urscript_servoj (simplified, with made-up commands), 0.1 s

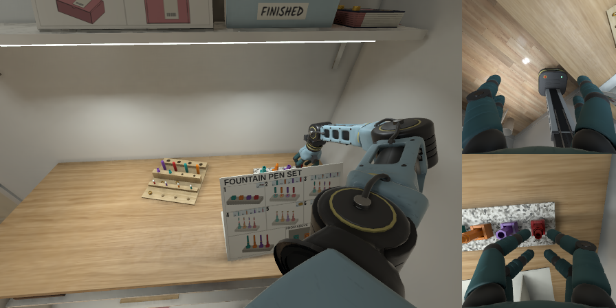R joints 76 98 -110 67 -76 51 -80, 276 -717 90, 9 -11 -99, -71 -70 2, 23, tips 19 -20 131, 19 20 131, -19 16 131, -19 -16 130. L joints 116 43 -101 86 -71 98 -47, 509 213 387, 0 0 -100, 0 -100 0, 112, tips 19 66 131, 19 -66 131, -19 -66 131, -19 66 131. Torso joints 776. Base. Head -46 41. Camera 112 -62 683, 52 -54 -66, -72 -70 0
right: servoj([1.3191, 1.7103, -1.9264, 1.1642, -1.3178, 0.8957, -1.3888])
right: rq_move(202)
right: set_thumb([0.019, -0.020, 0.131])
right: set_index([0.019, 0.020, 0.131])
right: set_middle([-0.019, 0.016, 0.131])
right: set_ring([-0.019, -0.016, 0.130])
left: servoj([2.0242, 0.7435, -1.7592, 1.5089, -1.2476, 1.7136, -0.8131])
left: rq_move(0)
left: set_thumb([0.019, 0.066, 0.131])
left: set_index([0.019, -0.066, 0.131])
left: set_middle([-0.019, -0.066, 0.131])
left: set_ring([-0.019, 0.066, 0.131])
set_torso([0.776])
set_base([0.000, 0.000, 0.0000])
set_head([-0.7987, 0.7207])

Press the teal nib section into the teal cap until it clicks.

right: servoj([1.3188, 1.7090, -1.9272, 1.1624, -1.3157, 0.8962, -1.3894])
right: rq_move(207)
right: set_thumb([0.019, -0.018, 0.132])
right: set_index([0.019, 0.019, 0.131])
right: set_middle([-0.019, 0.018, 0.131])
right: set_ring([-0.019, -0.018, 0.131])
left: servoj([2.0234, 0.7436, -1.7597, 1.5091, -1.2481, 1.7126, -0.8135])
set_base([0.000, 0.000, -0.0004])
set_head([-0.7972, 0.7205])
